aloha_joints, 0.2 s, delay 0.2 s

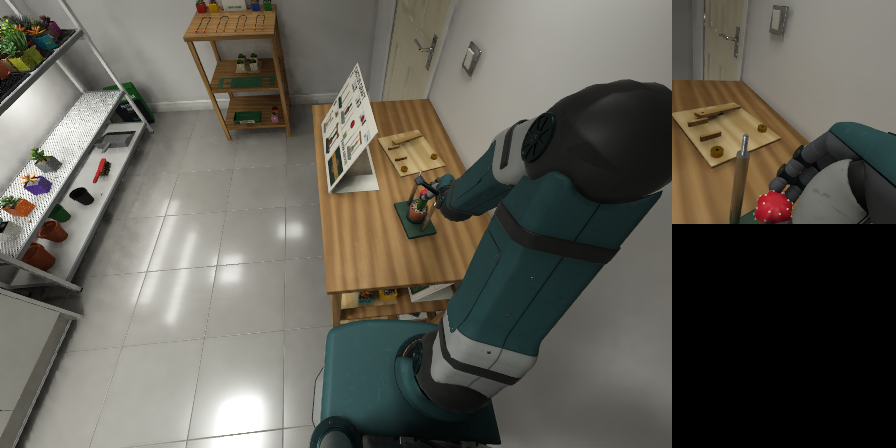R joints 12 18 137 -25 40, 548 -70 144, 39 31 -87, 73 -68 9, 27, tips 15 23 124, 21 65 125, 4 65 125. Torso joints 667. Base. Head 3 56. Camera 11 177 756, 55 3 -83, 6 -100 0
[0.210, 0.306, 2.395, -0.436, 0.696, 0.28, 0.015, 0.023, 0.124, 0.021, 0.065, 0.125, 0.004, 0.065, 0.125, 0.667, 0.000, 0.000, 0.000, 0.058, 0.983]

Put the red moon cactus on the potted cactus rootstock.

[0.210, 0.306, 2.395, -0.437, 0.696, 0.41, 0.015, 0.017, 0.125, 0.022, 0.073, 0.125, 0.004, 0.073, 0.126, 0.667, 0.000, 0.000, 0.001, 0.058, 0.983]
